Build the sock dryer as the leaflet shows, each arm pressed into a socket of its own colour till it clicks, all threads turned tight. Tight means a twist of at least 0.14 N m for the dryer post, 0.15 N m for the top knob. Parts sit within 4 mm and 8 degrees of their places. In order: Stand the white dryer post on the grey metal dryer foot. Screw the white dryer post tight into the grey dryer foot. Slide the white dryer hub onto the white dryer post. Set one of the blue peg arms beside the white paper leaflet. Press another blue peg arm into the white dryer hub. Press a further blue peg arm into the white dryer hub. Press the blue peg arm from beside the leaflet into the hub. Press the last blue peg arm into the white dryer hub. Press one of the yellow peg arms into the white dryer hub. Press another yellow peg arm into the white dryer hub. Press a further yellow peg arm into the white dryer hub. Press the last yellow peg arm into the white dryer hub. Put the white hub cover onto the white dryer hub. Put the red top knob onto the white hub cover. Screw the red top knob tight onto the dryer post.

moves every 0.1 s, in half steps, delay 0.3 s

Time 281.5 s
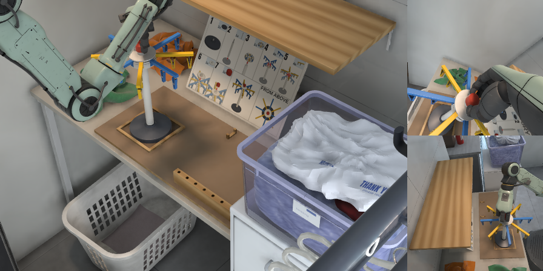C543 R440772644500600500460500592028t520532648i531578650m508579649r486549578e405762567

R500498500500584498500t503519495r500501497
R500498500498582498500r500501497
R500498500498580498500
R500498502500580498500m500493497r500501497
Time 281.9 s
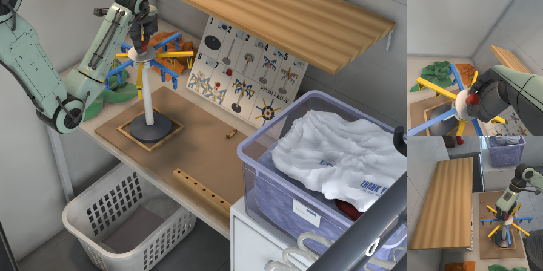C543 R440772644499600500520500598027t519532648i531578650m508579649r486549574e394766560

R500498502500580500500
R500498500498582500500
R500498500498586500500t503518495m500493498r500501498
R498498502498574500500t501509498i499495499m500497499r500501500
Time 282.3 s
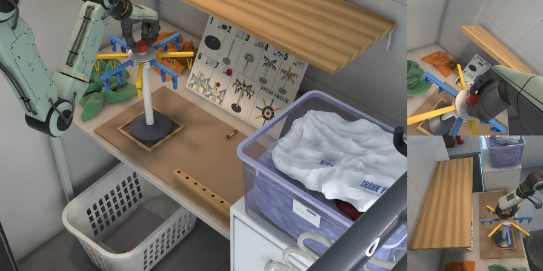C543 R440772644500600500573500568027t519532648i531578650m508579649r486550570e388767559

R498498502498552500500t499500500i500501500m499500500r500500501
R500498500498528500500t500499500m500501500
R500498500498512500500i500501500
Rt501499500i500501500m501501500
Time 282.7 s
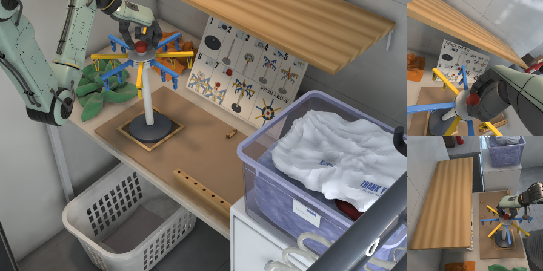C543 R440772644500600501599500515027t519532648i531578650m508579649r486551568e387765568

Rt501499500i500502500m500501500
Rt501495500i500506500m500505500r500499501
Ri500506500m500506500r500498505
Rt500497500m500504500r500499507
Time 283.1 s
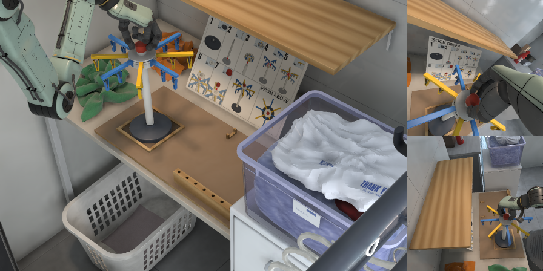C543 R440772644500600500600500501031t518530649i531580650m508581649r486551569e388764572

Ri500501500r500499507
R500500500500488500500t500501500r500500505
R500500500500470500500r500500503
R500500498500448500500r500500502
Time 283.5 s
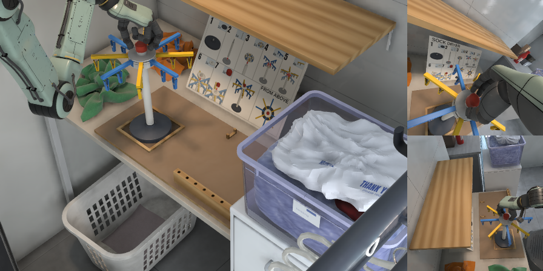C543 R440772644500600500600500501041t519526649i531586650m508586650r486549574e388764572

R500500498500426500500
R500500498502418500500
R500500498502418502500
R500500500502418500500
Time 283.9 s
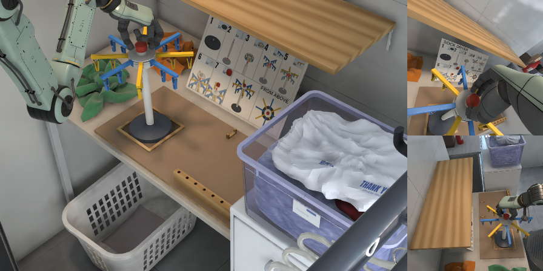C543 R440772644500600499597500524040t519526649i531586650m508586650r486549579e387765567

R500500502502420500500
R500500500502420500500t500502500i500497500m501499500
R502500500500418502500t500505500i500494500m501496500
R502500500500416502500t500505500i500493500m500496500
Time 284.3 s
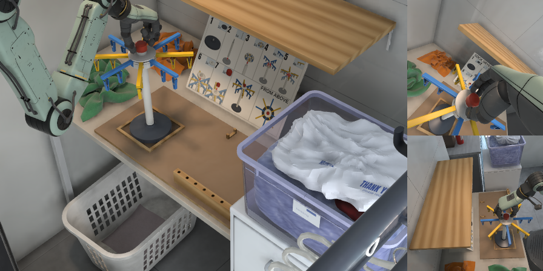C543 R440772643500600499565500576040t519526649i531586650m508586650r486549579e389767559

R502498500500412502500t500505500i500493500m500496500
R502500500500410502500t500499500i500493500m500495500
R502498500502426502500t500499500i500493500
R502498500502452502500i499499499m500495500
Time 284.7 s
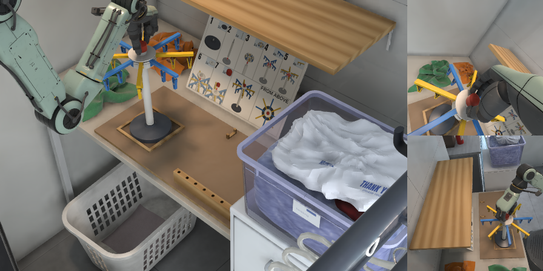C543 R440772644500600499508500600033t520530649i531580650m508583650r486549579e396765561

R500500500500488500500m500495500
R500500498498524500500m500495500
R500498498498558502500t500508499i499493499m500499499
R500500500500580500500t501515497i499489498m499496498r500500497
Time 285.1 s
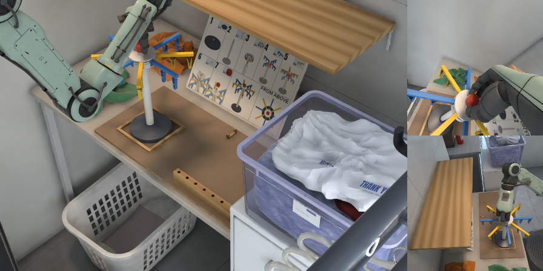C543 R440772644500600501455499589030t520528649i532576651m508578650r486549579e406761568

R498500498500588500500t501522495i499486497m499492496
R498500498500586500500r500500496
R500500500500584498500t503521494i498487496m500490496r500500497
R500500500500582498500r500500497
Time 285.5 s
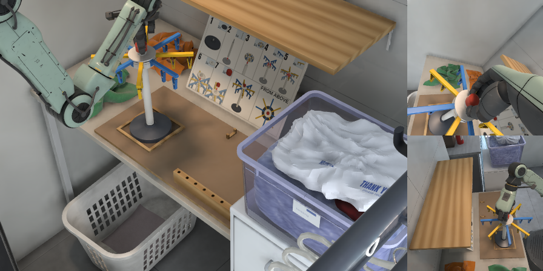C543 R440772644500600500491500600028t519530649i531576650m508578650r486549579e399764563

R500498498500572498500t502511497i499493498m500495498r500500499
R500498498500552498500t500501500i500499500m499500500r500500502
R498498500498532500500t500499500i500501500m499501500
R498498498498514500500
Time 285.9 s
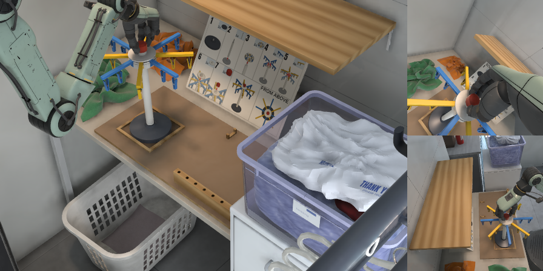C543 R440772644499600500553500585026t518531649i532575650m509577650r486549574e390767559

R500500498500504500500t501500500i500501500m500501500
Rt500499500i500501500
Rt500495500i500504500m500504500
Rt501494500i499510499m500507499r500500502
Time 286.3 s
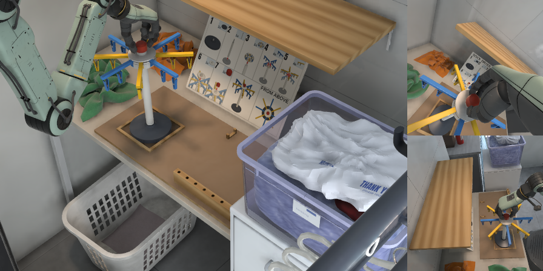C543 R440772644500600500573500568030t518529649i532576651m508580650r486549576e388767559

Rt501496500i499512499
Rt501500500i499506499m500503500r500500503
R500500500500492500500t501502500
R500500500500474500500i500498500
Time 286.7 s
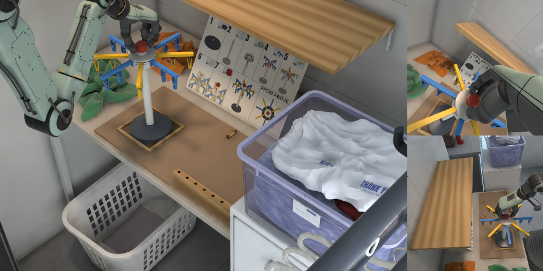C543 R440772643500600500574500568037t518525649i532581651m508583650r486549577e388767559

R500500500500456500500m500499500
R500498500500438500500t500501500
R500500500500424500500t500503500i500499500m500498500
R502500500500418500500t500505500i500495500m500495500
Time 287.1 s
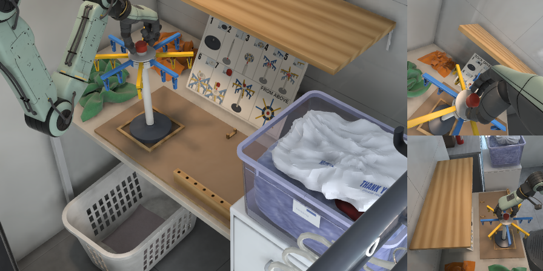C543 R440772644500600500567500574042t519526649i531587650m508586650r486549579e388767559

R502500500500416502500t500505500
R502500500500414502500t500505500i500495500m500495500
R500500500500414502500t500499500i500495500m500495500
R500498500500432502500t500499500i500495500m500495500
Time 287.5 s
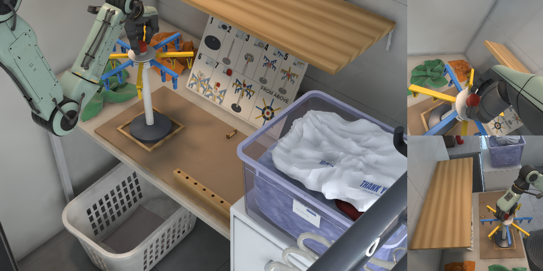C543 R440772644501600500519500598037t519528649i531585650m508584650r486549579e394766560

R502498500500460502500i500495500m501500500
R500500500500496500500t500506499i499498500m500498499
R498500498500530500500t501516496i499494498m500494497r500500497
R498500498500562500500t501521495i498492497m499491497
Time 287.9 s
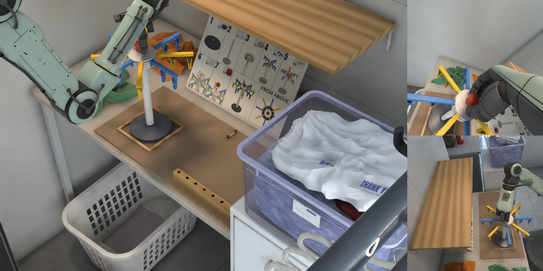C543 R440772643500600500460500592031t520529649i531579650m508578650r486549579e405762567

R498500500500584500500t502519495r500500496
R498498500500590500500t503521495i498490497m500490497r500500497
R500498500500586500500t505524494i499488497m500489496r500500497
R500498500500582498500t506525492m500488495r500500497
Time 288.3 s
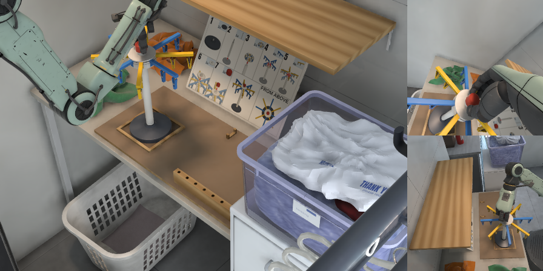C543 R440773643500600500478500597027t518532648i531578650m508578649r486549577e402763565

R500498500500580498500r500501497
R500498500500570498500t507525492m499487495r500501497
R500498500500550498500t508524493i497488496r500501497
R500498500500530498500
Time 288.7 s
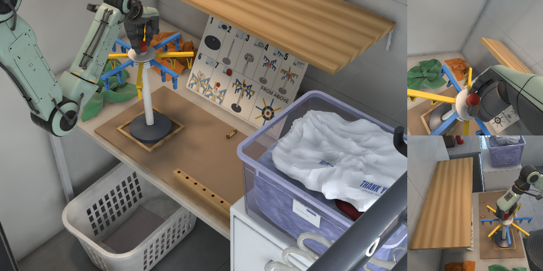C543 R440773643499600500541501591025t516533648i532577650m508578650r486549574e391767559

Rt510525493r500501497
hold
hold
hold
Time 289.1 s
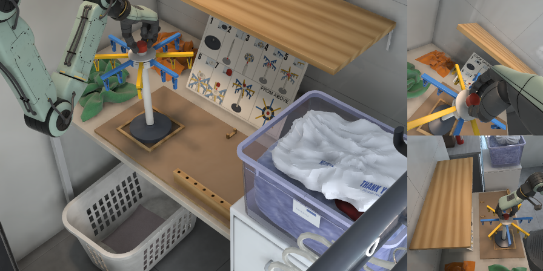C543 R440773644500600500573500569025t515533648i531577650m508578650r486550570e388767559

Rt511525493r500501499
hold
R500496500
Rt512525492
hold
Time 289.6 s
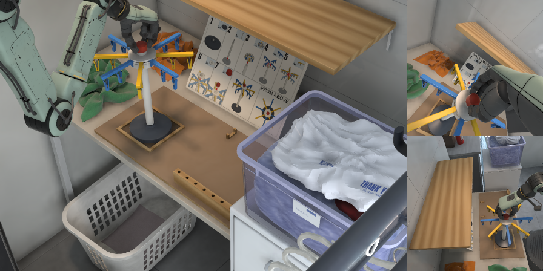C543 R440773643500600500573500568025t516533648i531577650m508578650r486551568e388767559

hold
R500496500500494500500t508518496i498492498m499491497
R500496500500488500500t502505499i499497499m500497499
R500496500500492500500t499500500i500500499m500501500
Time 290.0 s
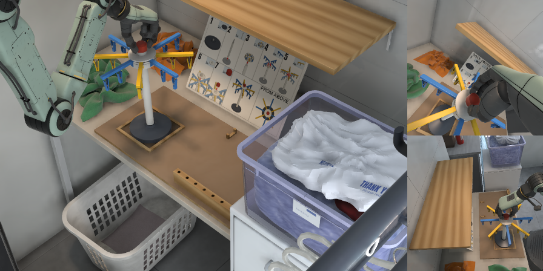C543 R440773643500600500573500568025t517533648i531577650m508577650r486552567e388767559

Rt499499500i500500499
R500496500i500501500m500501500
R500490500t500500499m500501499
R500468498t500498499i500503500m500503499
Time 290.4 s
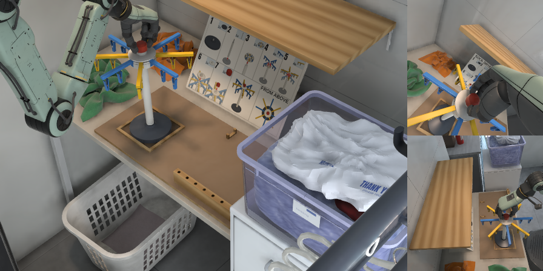C543 R440772643500600500569500573028t517531649i531578650m508578650r486552567e388767559

R500446498t501494499i500507500m500508499r500498504
R500438496t502491500i500511500m500511500r500499506
R499442490t502490501i500512501m500512501r500499508
R498464466t501490501i500511500m500511501r500499507
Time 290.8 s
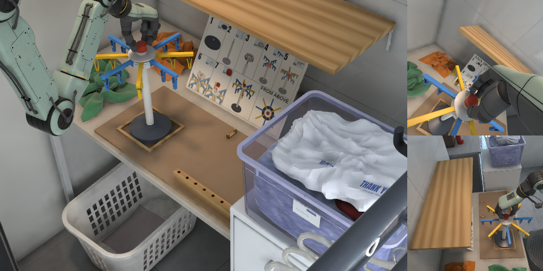C543 R440769643500600500569500573031t517530648i531580650m508580649r486552567e389767561

R498486440t501490500i500511500m500510500r500499506
R499496424m500507500r500498504
R499498422
R498500444t500498500
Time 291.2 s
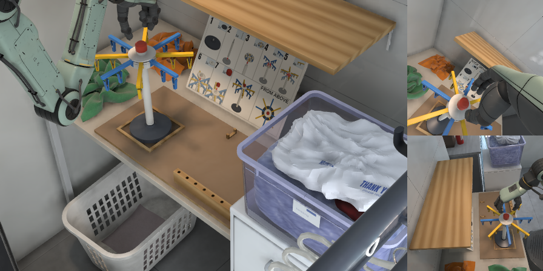C543 R440758640500600500569500572055t519519649i531593650m508594650r486550575e393765566

R498502472r500500501
R501502490
hold
hold
